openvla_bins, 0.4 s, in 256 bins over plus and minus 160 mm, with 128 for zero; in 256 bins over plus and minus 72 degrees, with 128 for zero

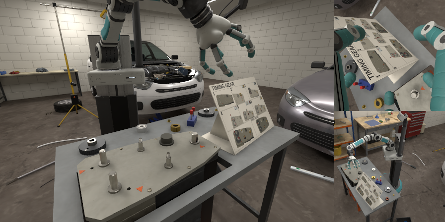R 205 -171 516, 68 55 49, -62 79 -2, 116, tips 0 -65 147, 62 -20 147, 39 54 147, -39 54 147, -63 -21 147. Base. Camera 385, -2 -94 -33

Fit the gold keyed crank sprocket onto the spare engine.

71 169 170 111 112 138 144 128 134 128 118 131 128 122 119 128 135 120 128 138 132 128 128 128 128
